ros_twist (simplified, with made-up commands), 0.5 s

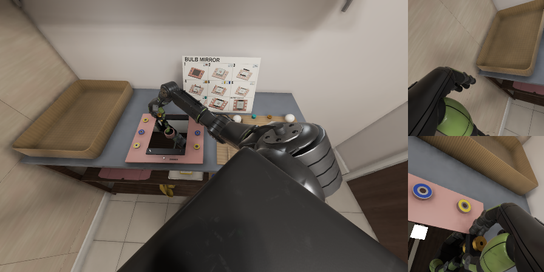R 637 -238 45, 1 0 -100, 91 41 1, 34, tips 16 23 124, 24 71 125, 7 74 126, -10 40 66, -21 39 60. L 441 275 450, 0 0 -100, -100 0 0, 96, tips 15 12 123, 21 -106 124, 4 -106 125, -13 -107 122, -28 -104 102. Base. Head -44 55. Camera 75 -48 618, 41 -40 -82, -69 -72 0

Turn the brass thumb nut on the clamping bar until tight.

right_twist: {linear: {x: 0.057, y: -0.005, z: -0.001}, angular: {x: 0.00, y: 0.00, z: 0.00}}
right_gripper: {position: 0.032}
right_thumb: {thumb_x: 0.000, thumb_y: 0.000, thumb_z: 0.000}
right_index: {index_x: 0.000, index_y: 0.000, index_z: 0.000}
right_middle: {middle_x: 0.000, middle_y: 0.000, middle_z: 0.000}
right_ring: {ring_x: 0.000, ring_y: 0.000, ring_z: 0.000}
right_little: {little_x: 0.000, little_y: 0.000, little_z: 0.000}
left_twist: {linear: {x: 0.001, y: -0.002, z: 0.000}, angular: {x: 0.00, y: 0.00, z: 0.00}}
left_gripper: {position: 0.096}
left_thumb: {thumb_x: 0.000, thumb_y: 0.000, thumb_z: 0.000}
left_index: {index_x: 0.000, index_y: 0.000, index_z: 0.000}
left_middle: {middle_x: 0.000, middle_y: 0.000, middle_z: 0.000}
left_ring: {ring_x: 0.000, ring_y: 0.000, ring_z: 0.000}
left_little: {little_x: 0.000, little_y: 0.000, little_z: 0.000}
cmd_vel: {linear: {x: 0.000, y: 0.000}, angular: {z: -0.002}}
head: {pan: 0.00, tilt: 0.00}
